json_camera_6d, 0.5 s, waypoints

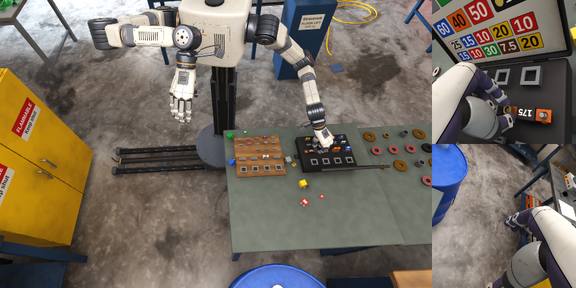R -85 -128 819, 4 50 86, -22 85 -48, 96, tips 15 -12 123, 21 106 124, 4 106 125, -13 107 122, -28 104 102. L 513 28 1195, 4 51 86, -61 -67 42, 0, tips 14 -36 123, 17 -57 125, 6 -44 71, -10 -40 62, -21 -39 56. Base. Camera 2019, -4 -50 -86
{"right": {"position": [-0.085, -0.128, 0.819], "rotation": [0.976, 0.168, -0.142, -0.216, 0.848, -0.484], "gripper": 0.096, "thumb": [0.015, -0.012, 0.123], "index": [0.021, 0.106, 0.124], "middle": [0.004, 0.106, 0.125], "ring": [-0.013, 0.107, 0.122], "little": [-0.028, 0.104, 0.102]}, "left": {"position": [0.513, 0.028, 1.195], "rotation": [-0.794, 0.539, -0.280, -0.606, -0.674, 0.423], "gripper": 0.000, "thumb": [0.014, -0.036, 0.123], "index": [0.017, -0.057, 0.125], "middle": [0.006, -0.044, 0.071], "ring": [-0.010, -0.040, 0.062], "little": [-0.021, -0.039, 0.056]}, "base": [0.000, 0.000, 0.000]}

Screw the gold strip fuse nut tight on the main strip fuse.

{"right": {"position": [-0.086, -0.129, 0.819], "rotation": [0.975, 0.167, -0.143, -0.216, 0.848, -0.484], "gripper": 0.096, "thumb": [0.015, -0.012, 0.123], "index": [0.021, 0.106, 0.124], "middle": [0.004, 0.106, 0.125], "ring": [-0.013, 0.107, 0.122], "little": [-0.028, 0.104, 0.102]}, "left": {"position": [0.512, 0.028, 1.196], "rotation": [-0.931, 0.332, -0.152, -0.363, -0.796, 0.484], "gripper": 0.000, "thumb": [0.020, -0.063, 0.111], "index": [0.022, -0.029, 0.110], "middle": [0.006, -0.044, 0.065], "ring": [-0.010, -0.041, 0.057], "little": [-0.021, -0.040, 0.052]}, "base": [0.000, 0.000, 0.000]}
